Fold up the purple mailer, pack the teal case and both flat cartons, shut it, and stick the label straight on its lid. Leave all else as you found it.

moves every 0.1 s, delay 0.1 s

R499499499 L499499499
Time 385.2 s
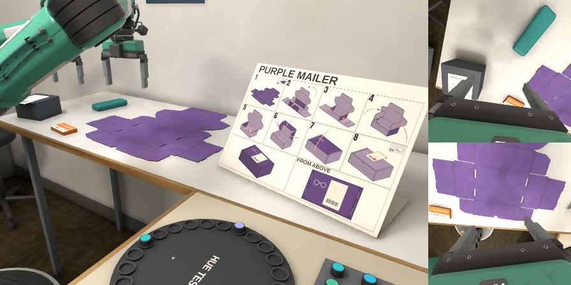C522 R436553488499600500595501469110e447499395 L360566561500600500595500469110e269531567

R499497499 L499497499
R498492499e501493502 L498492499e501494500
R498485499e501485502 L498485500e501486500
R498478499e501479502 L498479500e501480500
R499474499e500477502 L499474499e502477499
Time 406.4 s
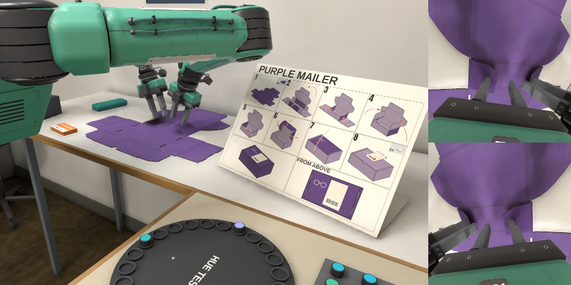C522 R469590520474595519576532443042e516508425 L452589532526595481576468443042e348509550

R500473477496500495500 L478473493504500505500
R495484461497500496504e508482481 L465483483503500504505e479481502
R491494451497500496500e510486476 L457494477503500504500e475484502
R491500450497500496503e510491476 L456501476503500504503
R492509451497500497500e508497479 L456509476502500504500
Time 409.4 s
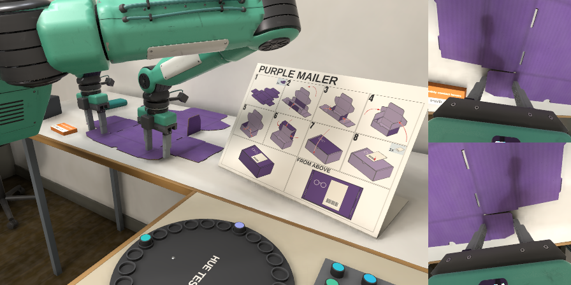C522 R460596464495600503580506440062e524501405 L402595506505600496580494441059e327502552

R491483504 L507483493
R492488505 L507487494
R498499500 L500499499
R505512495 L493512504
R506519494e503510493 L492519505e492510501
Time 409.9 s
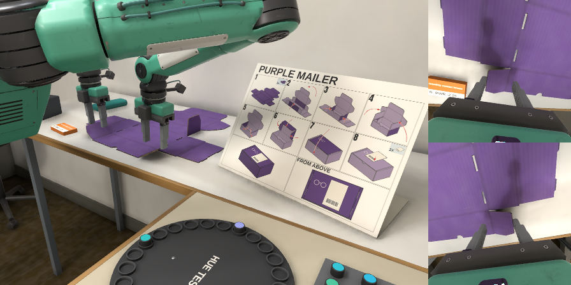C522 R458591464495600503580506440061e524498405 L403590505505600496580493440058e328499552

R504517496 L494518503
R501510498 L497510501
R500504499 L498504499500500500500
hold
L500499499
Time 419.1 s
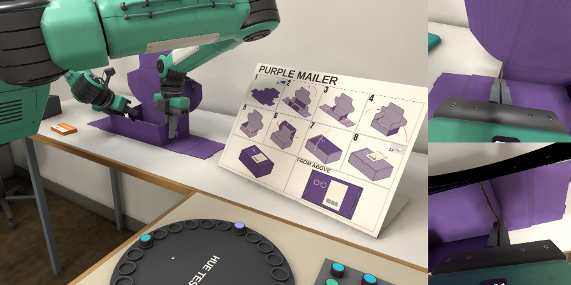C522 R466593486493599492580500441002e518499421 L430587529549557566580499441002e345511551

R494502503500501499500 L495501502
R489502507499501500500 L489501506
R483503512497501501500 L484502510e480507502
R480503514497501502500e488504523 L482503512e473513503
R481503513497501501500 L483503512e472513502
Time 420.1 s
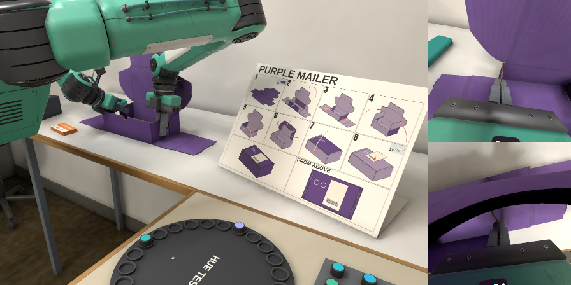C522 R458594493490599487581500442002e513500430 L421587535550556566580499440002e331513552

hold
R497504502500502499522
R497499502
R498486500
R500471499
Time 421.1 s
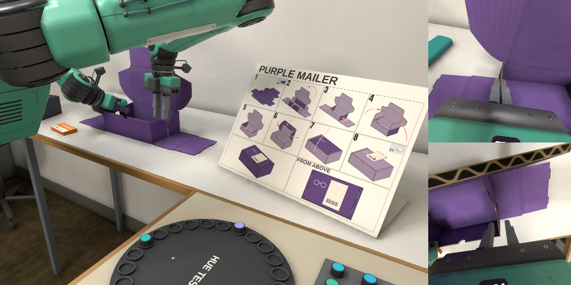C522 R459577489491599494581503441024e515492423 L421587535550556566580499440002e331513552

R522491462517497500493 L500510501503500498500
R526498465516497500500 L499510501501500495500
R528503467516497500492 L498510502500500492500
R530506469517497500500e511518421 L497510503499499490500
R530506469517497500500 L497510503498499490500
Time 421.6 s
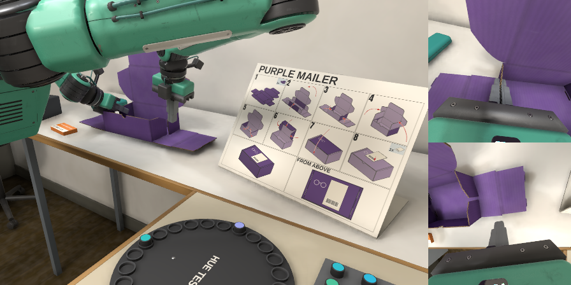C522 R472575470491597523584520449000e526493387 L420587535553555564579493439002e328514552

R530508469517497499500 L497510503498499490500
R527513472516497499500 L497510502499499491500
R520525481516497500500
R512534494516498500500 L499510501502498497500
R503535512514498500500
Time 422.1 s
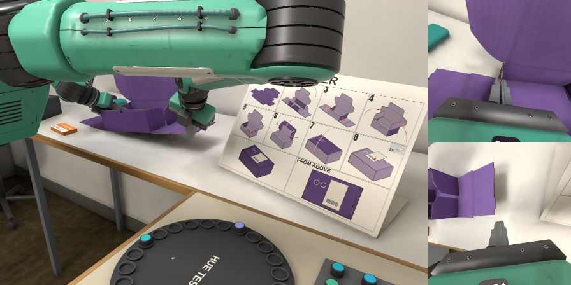C522 R485583457490586551586533462000e524506348 L419587536559554560578481440002e319516552

R497529528510498500500
R492520540505499500500e512507550
R492510542502500500510
R495490529499499504508 L501510500505499501500e514507501
R498473513497497508506 L502510499507500505500
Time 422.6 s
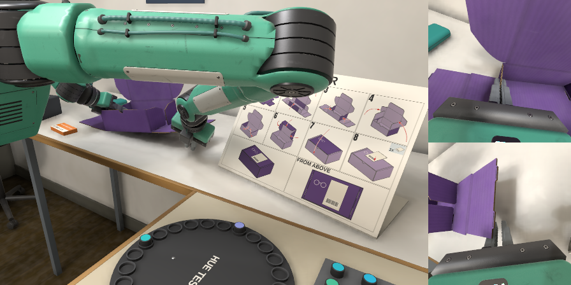C522 R483595472488579561587537468009e527512361 L419587536559553561579481441002e320516552

R499471506496497510500 L503510498507500506500
R497480507496497511512e500488505 L502510499507501505500
R496485508497497511500 L502511499506501505500
R495487509497497510510 L501511499506501505500
R494489510497497510500 L500511499505501504500
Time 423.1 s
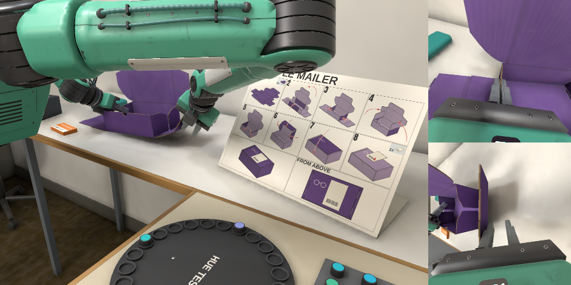C522 R483584476471578555581551470035e527505364 L420587536554554565580492440002e326515552

R492491512496497511510 L500512499504501503500
R492493513496498512500 L499512499504501503500
R492494514497498512505 L499512500503501503500
R490496514497498511500 L499512500
R488497515497499510505
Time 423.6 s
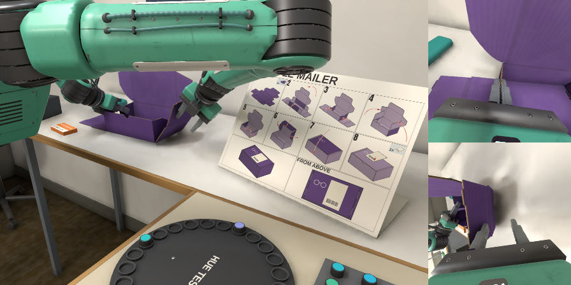C522 R479580483453573549570565470051e528506370 L421587535551554567580498440002e330515552

R487497516497499510500
R486498516497499511500
R478499522497499513500e499513528
R470499528496500513500
R465498529496500508500
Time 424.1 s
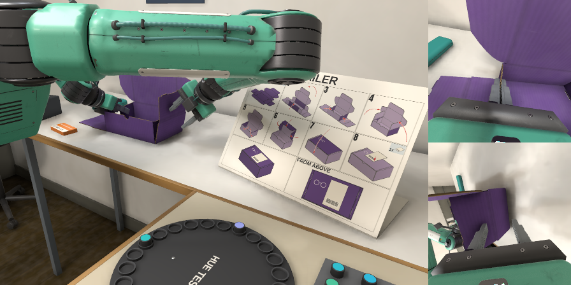C522 R471579492438564544556576468056e528512380 L421587535551554567580499440002e330515552

R466498524496500500500
R476498515495500492500e494474537 Le502507500
R488502507492500487497
R496504502490501484500
R496504502490501484500
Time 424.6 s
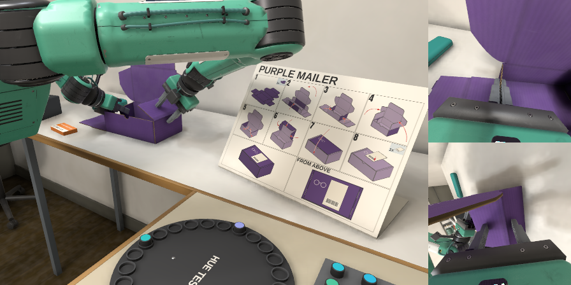C522 R460579501443573537561568460053e526506399 L421587535551554567580499440002e330515552

R496504502490500484500
R497504502490500484500e481463533
R497504502490500484497e478465534
R498504501491501485500e479476531
R498504501495501486500e486487521
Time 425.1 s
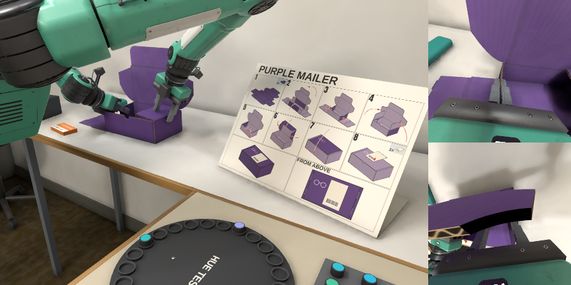C522 R459580501466592521577540450050e517486416 L421587535551554567580498440002e330515552

R498505501498501488500e491496515
R498506501500500489500e491496514
R499506501500500488495e490496515
R499507502501501485500e489498517
R500510504503502484494e489502518
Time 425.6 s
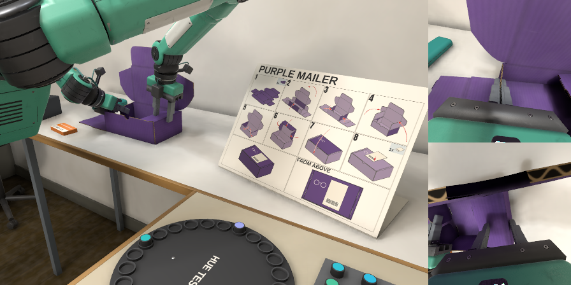C522 R459583501492598518583517448046e510480427 L421587535551554567580499440002e331514552

R501512505505502485500e493507515
R501513506507502487491e498515512
R504516506508502488500e496513513
R503518507510502489500e494511514
R504518509512501490500e499519510
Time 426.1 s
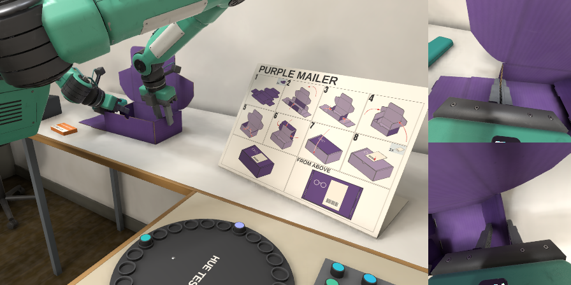C522 R461587502516595526584501445034e507482432 L421587535550554567580499440002e330514552

R505515510513500491486e506529504
R505509506509500495500e508523498
R504505503504500498490e504511498
R506503501501501499490
R507501500501501498490
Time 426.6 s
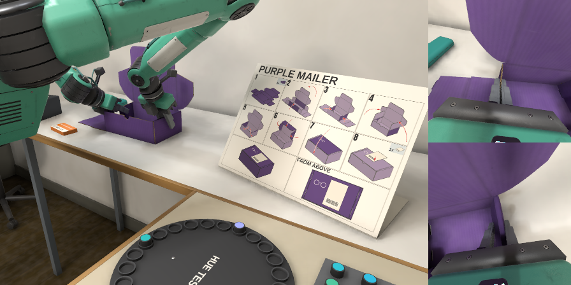C522 R463590504524589539584501446022e509489433 L421587535550554567580499441002e330514552

R507501500500501498490
R506500500500502498490
R505500500499502497490
R505501501499501497491
R504501501499501497492
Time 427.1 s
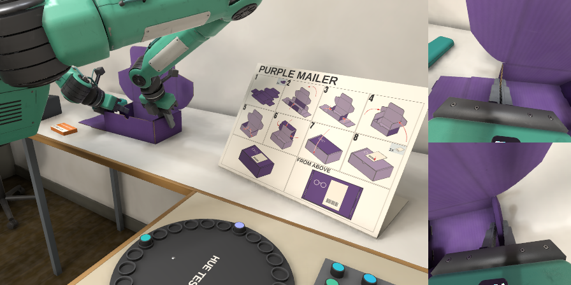C522 R464590504523589540584502446016e510489431 L420587535550554567581499441002e330514552

R504501501499501498492
R504501501499501498493
R503502501499502498494
R502502502499502498495
R502502502500502499495
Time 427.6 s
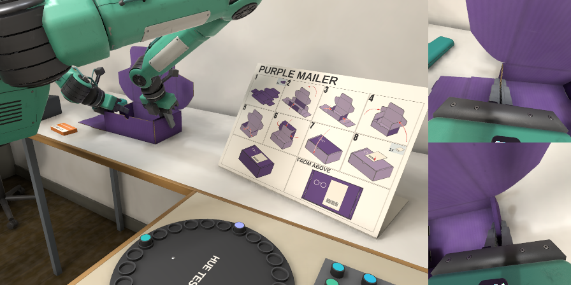C522 R464590503525589539584501446009e510489431 L420587535550554567581499441002e330514552

hold
hold
R501512502
R501521502
R502528502
R502533502e501530507
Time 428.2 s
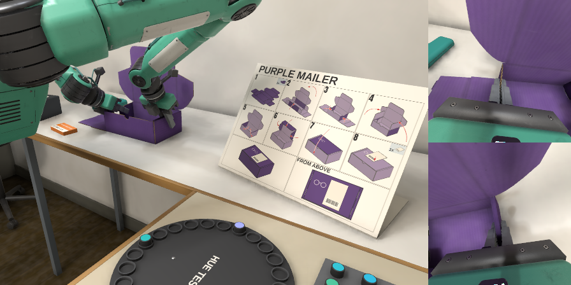C522 R465590503525588540585500447009e510489431 L420587535550554567581499441002e331514552

R502536501e502535506
R501533501499503501490e503533504
R502529501e501526505
hold
hold
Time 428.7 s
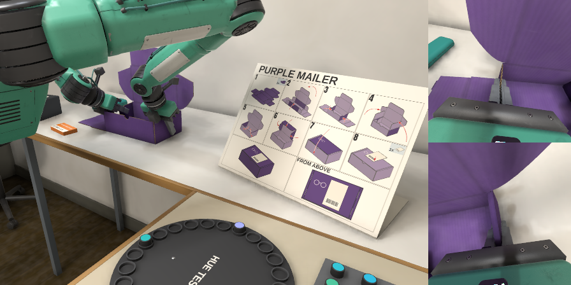C522 R465596503524589539585500447009e512497431 L420587535550554568581499441002e330514552

R501510501501503499504 L501508499502501499504
R501502501 L501505499502501499513
R501500501
L499500499
L496482496503500499500e499489501
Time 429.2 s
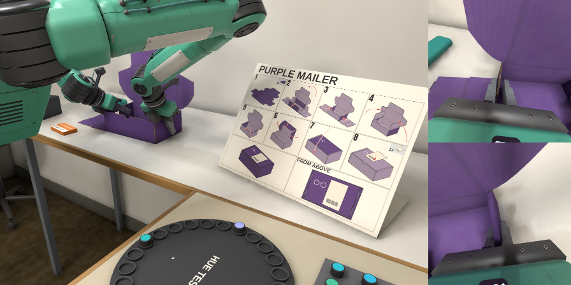C522 R465596504524589539585500447009e512497431 L421587535551555566580499440015e330514552

Re498502503 L494464494e496479500
L496468495e497482500
Le499495500
hold
R501501499500500500500 L500501500
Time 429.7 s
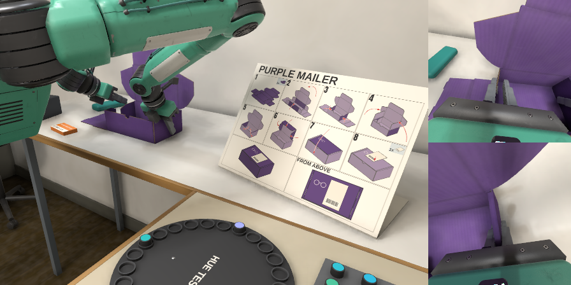C522 R465596504526589539584500445009e512497432 L419576534551553567580500440015e328508552

hold
hold
hold
R501501499 L500501499
R501502499 L501501499
hold
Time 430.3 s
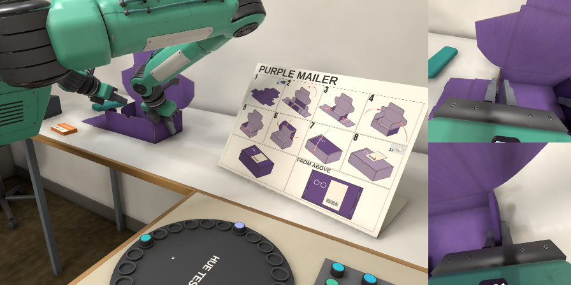C522 R465596504525589539584500445009e512497431 L419577534551553568580500440015e328508552

hold
hold
L491495507492502500500
L482490515485504500497e444480494
L475488519482504500500e431475490
L474490518481505500497
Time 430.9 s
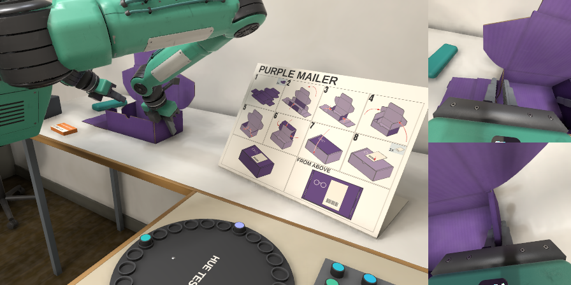C522 R465596504525589539584500445009e512497431 L416575537553560561578494438012e317504552

L473493516481505500500
L472496514481505500500e442497478
R500501499502500502500 L472498512481505501500e448505478
R501501499504500505500 L471499512482504500497e455506478
R501501499505500507500 L471499511482504500500e462505479
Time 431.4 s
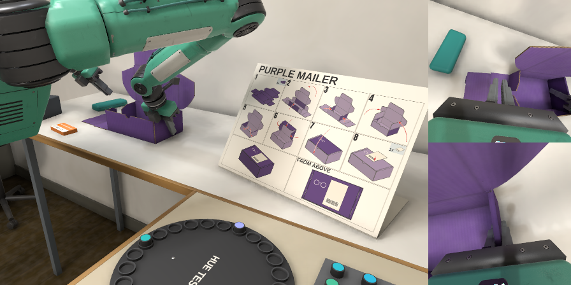C522 R465596504524589539584501445009e512497430 L402572546556576532573473437008e285500542

R501501498506500507500 L471499511481505500500e467509480
R501501498505500507500 L472499511481505500500
R501501498505500506500 L471501511481505501500
L474507509482505501500
R500501499502500501500 L478514507481505500500
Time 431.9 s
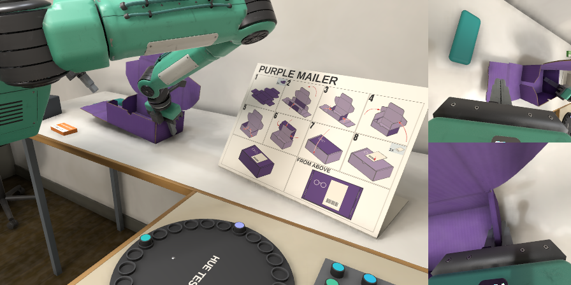C522 R465596504514588546583515446009e517501422 L387572553557582502569454444000e268504532

L485522504481505500500
L494527501482505500500
L504532496485505500500
L511534492488504500500
L522528484493502500500e528505518
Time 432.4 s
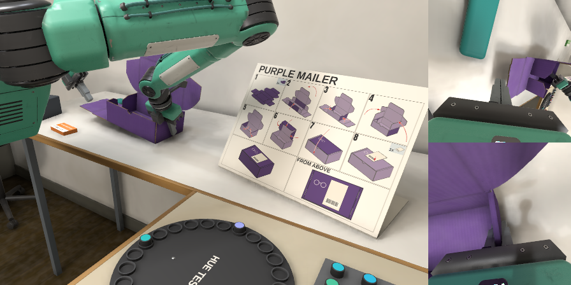C522 R465596504513588546582517446009e518501422 L381584555555578470564438455000e271508535

L530518479498500500508e528502517
R500502499499500497500 L525497483499500499500e518498510
R500502500497500494500 L513480491499500498520e504495502
R500502500496500491500 L508471494498500496500
R499502500496500491500 L512474491497500495520
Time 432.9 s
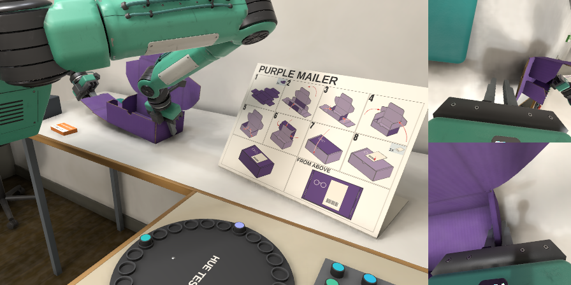C522 R465596504516588544583512446009e516500424 L391589548555575464563434459026e281509541

R500502500496501492500 L518479488496500494500
R500502500497501494500 L522484486496500494510
R502502498498501495500 L526488483497500494500
L529491480497500494500
L533494478497500494500e521503510
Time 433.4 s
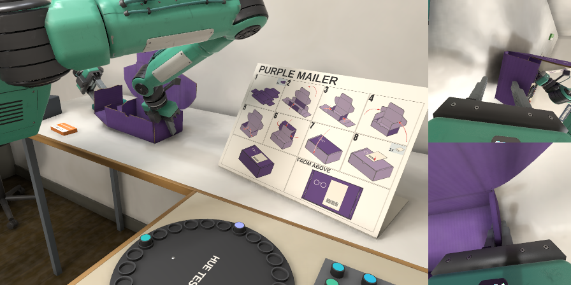C522 R465596504523589540584503445009e513498429 L401579543562567459556426463055e282509542

L536496476497500496500e528502513
L538496475499500499500e534497514
L536497476502500503500e537488514
R497501501 L526502481505500508500e538478512
Re497500504 L517509487506500512497e539474510
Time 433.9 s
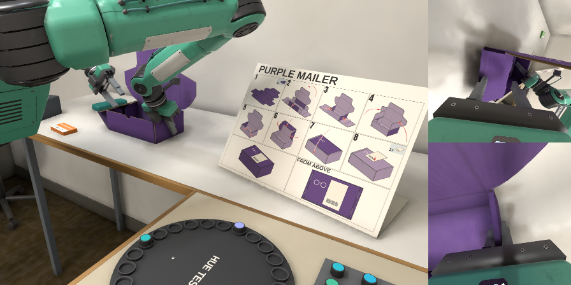C522 R466596503526589538583499444009e512498431 L416575532564565459554424465055e295506547

L509513492507501514500e535477507
L507514493508501514500e533481505
L506514494508501514500e532486504
L505514494508501514500e532492504
L505513494508501514500e532495504
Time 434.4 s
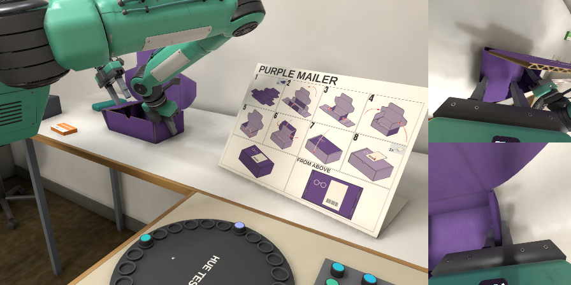C522 R466596503526589538583499444009e512497431 L420576530545585471571447454052e312490549

L504513494508500512497e530498503
L503513495508500509500e524504503
L503513496508500505500e517508503
L502514496508500503500e516506502
L502515496509500503495e518502501
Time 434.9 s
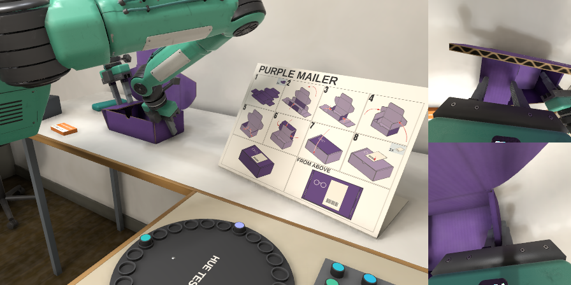C522 R466596503526589538583499444009e512497431 L421578529525596488580473447050e324486549

L502518498512499504500e522503501
L503521499514499503494e522509502
L503524502514498501500e519513503
L502529504513498499494e514519505
L502534508513498498500
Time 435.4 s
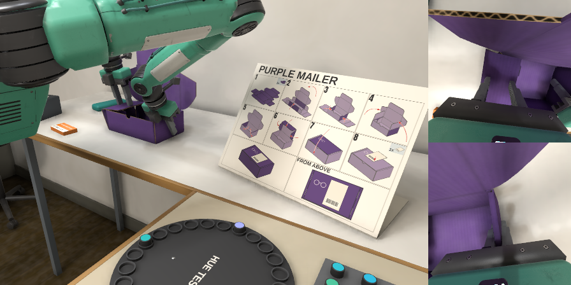C522 R466596503526589538583499444009e512497431 L421579529517598513583493444042e334483548

L501540511514498497500
R501501502500500500500 L501502503497500501500
hold
L502503504494500500505
hold
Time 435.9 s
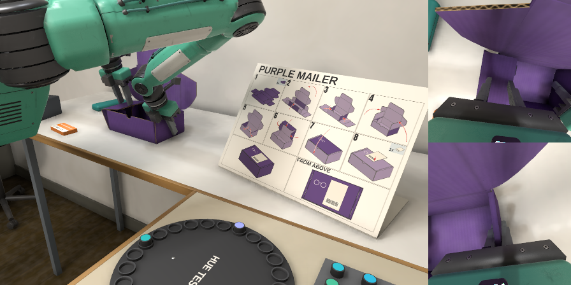C522 R467596504526589538583499444009e512497431 L423578530518596520583497444036e335483548

hold
L498503499500500500500
L498503499500500500509
L496502500502500503500
L495501502505499508512
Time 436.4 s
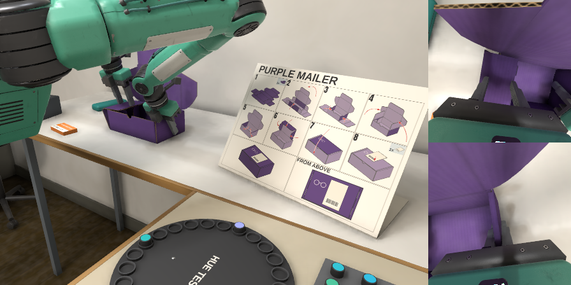C522 R467596504526589538583499444009e512497431 L422578530519596520583495444050e334483548

L493501504504499509500
L492502505501499506513
L489503507499499503500
L489503507499500502512
L489503507499500502500
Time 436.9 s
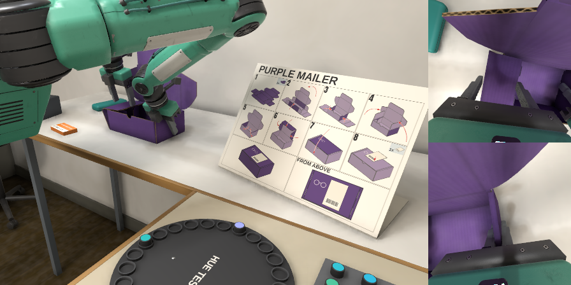C522 R466596504526589538583500444009e512497431 L420577531511597522583503445076e336481548

L491504506498500502500
L492506506496501498500e487506502
L494509506492502492500
L495511505490503489500
L496511504489503488494
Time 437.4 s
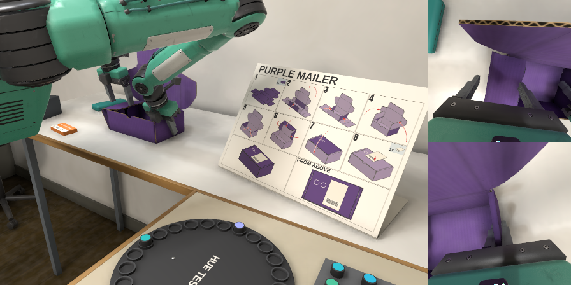C522 R466596504526589538583500444009e512497431 L418578533517598513582493443088e327484549

L500510501491502490500
L503507496494501495494
L507504493496501498500
L509502492496501499494
L510501492497501499500e512501501
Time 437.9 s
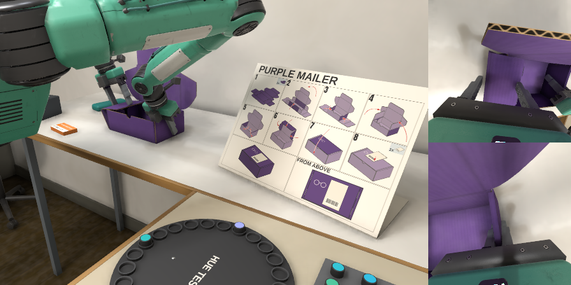C522 R466596504526589537583499444009e512497431 L419580532533594495576470443071e317493550

L510500493497500500494
L507499495498500500500
L503499498499500500494
hold
L500500499500500500494
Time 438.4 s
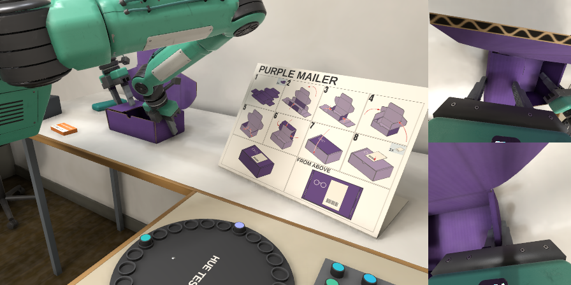C522 R466596504526589537583499444009e512497431 L423581529533594491576468444059e320493551

L500500499
L500499499501500499494
hold
L500500499500500501500
L500502498503500506500
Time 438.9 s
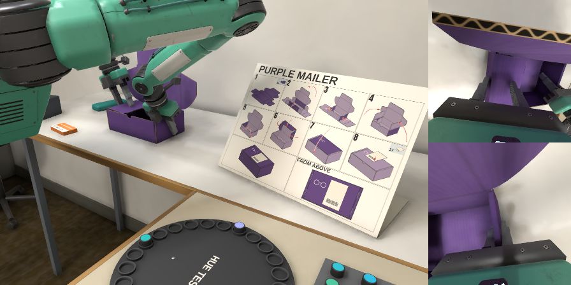C522 R466596504526589537583499444009e512497431 L423581529534594492576468444047e320493551

L501504498507499510497
L501506499512498511500
L501507501514497508496
L501508503514498505500
L501510504513498502494
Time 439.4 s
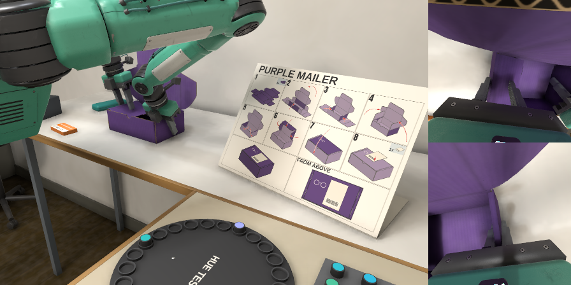C522 R466596504526589537583499444009e512497431 L423583530521598507581487442040e331488550

L500512506514498500500e518506500
L500514506515498498500e512517503
L501515509515499495500e509522503
L503514509514499493494
L500508508510500494500
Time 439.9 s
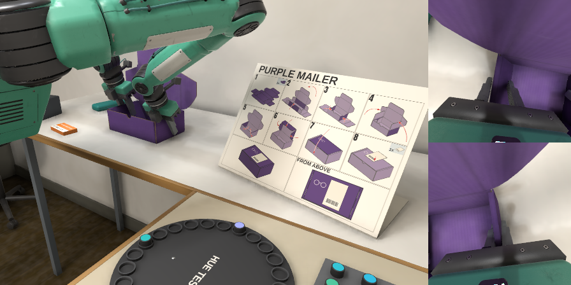C522 R466596504526589537583499444009e512497431 L424589533522592531582500443035e339491550

L496501505504500497494
L494497505
L493495504501499501494
L494495503501499501500
hold
